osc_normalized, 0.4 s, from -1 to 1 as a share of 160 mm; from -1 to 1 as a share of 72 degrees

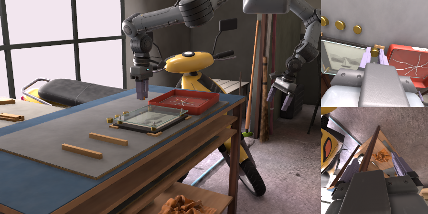R -68 -121 832, 30 0 -95, -73 65 -23, 94. L 424 406 943, 0 0 -100, -12 -99 0, 23. Base. Camera -167 1670 1260, 36 -90 -25, -93 -37 0

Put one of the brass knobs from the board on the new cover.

[0.000, 0.000, 0.000, 0.000, 0.000, 0.000, -1.00, -0.196, -0.037, -0.044, 0.005, -0.003, 0.587, 1.00, 0.000, 0.000, 0.000]
